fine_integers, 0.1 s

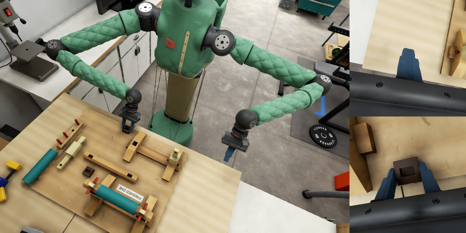R 642 -68 30, 47 0 -88, 0 -100 0, 41. L 647 485 197, 57 1 -82, 2 -100 0, 0. Base. Camera 1084 326 1018, -54 -15 -83, -41 91 10
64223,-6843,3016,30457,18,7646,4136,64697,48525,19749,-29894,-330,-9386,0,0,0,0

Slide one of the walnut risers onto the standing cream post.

64304,-6727,5314,30462,1,7667,139,64683,48499,19767,-29888,-328,-9399,0,-6,0,1
